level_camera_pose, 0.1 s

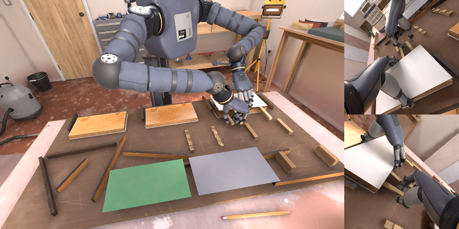R 218 438 485, 0 100 0, 99 0 17, 18, tips 15 30 124, 24 63 126, 6 63 125, -10 40 66, -21 39 60. L 274 440 617, 0 100 0, -15 0 99, 96, tips 15 20 118, 21 -115 119, 4 -114 120, -13 -114 118, -28 -106 101. Base. Camera 482, -4 63 78, 100 6 0
R554609371500600500599500517018t500500500i500500500m500500500r500500500l500500500 L569610404500600500485500599096t500500500i500500500m500500500r500500500l500500500 B500500500

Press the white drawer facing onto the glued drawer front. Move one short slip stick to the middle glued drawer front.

R554609371500600500599500517011t500504500i500494500m500495500l500500499 Lt500498501i500503501m500501501l500499500
